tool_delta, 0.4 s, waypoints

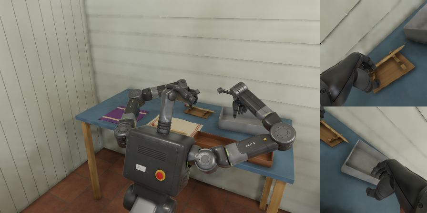R 444 579 1151, 3 100 6, 51 -7 86, 41, tips 15 19 124, 21 75 125, 4 75 125, -12 76 122, -27 78 109. L 234 649 1444, 10 99 14, -59 17 -79, 32, tips 15 -23 124, 21 -70 125, 4 -70 125, -13 -71 121, -28 -72 109. Base. Camera 1570, 0 42 91, 100 0 0

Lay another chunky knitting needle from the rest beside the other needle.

R500500500500500500501t500500500i500500500m500500500r500500500l500500500 L508424524507501502499t500500500m500500500r500500500l500500500 B500500500
